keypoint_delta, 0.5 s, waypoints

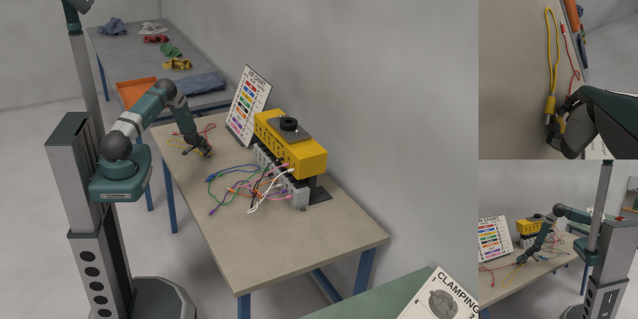R -167 1241 1877, 49 87 6, -12 -1 99, 3, tips 18 34 106, 18 59 107, 7 44 66. Base. Camera 2060, -1 56 83, 100 1 0

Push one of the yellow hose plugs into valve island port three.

R481517485546465529535465536t499499500i500499501m500500504 B500500500
